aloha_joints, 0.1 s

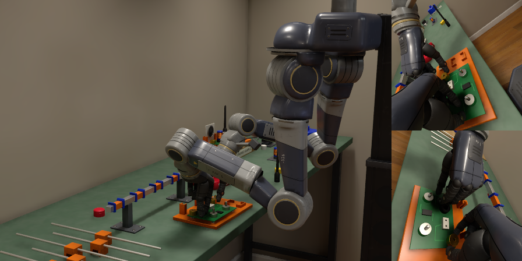R joints 41 23 -85 105 30 -70 -9, 373 27 38, 0 0 -100, 51 86 0, 12, tips 16 27 124, 15 64 125, 7 44 70, -10 42 62, -21 40 56. L joints 43 3 -37 107 41 -104 -77, 348 128 36, 1 -2 -100, -12 99 -2, 2, tips 15 -35 124, 16 -60 125, 6 -44 74, -10 -40 66, -21 -39 60. Torso joints 620. Base. Camera -312 1389 533, 47 -86 -19, -88 -48 1
[0.749, 0.057, -0.637, 1.871, 0.724, -1.822, -1.342, 0.02, 0.015, -0.035, 0.124, 0.016, -0.060, 0.125, 0.006, -0.044, 0.074, -0.010, -0.040, 0.066, -0.021, -0.039, 0.060, 0.716, 0.399, -1.478, 1.839, 0.517, -1.215, -0.159, 0.12, 0.016, 0.027, 0.124, 0.015, 0.064, 0.125, 0.007, 0.044, 0.070, -0.010, 0.042, 0.062, -0.021, 0.040, 0.056, 0.620, 0.000, 0.000, 0.000]

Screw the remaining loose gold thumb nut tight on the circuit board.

[0.748, 0.045, -0.640, 1.845, 0.695, -1.804, -1.364, 0.13, 0.014, -0.029, 0.125, 0.014, -0.069, 0.127, 0.006, -0.044, 0.074, -0.010, -0.040, 0.067, -0.021, -0.039, 0.059, 0.706, 0.404, -1.472, 1.838, 0.518, -1.218, -0.154, 0.15, 0.007, 0.027, 0.124, 0.023, 0.064, 0.125, 0.007, 0.044, 0.070, -0.010, 0.042, 0.062, -0.021, 0.040, 0.056, 0.619, 0.000, 0.000, 0.000]
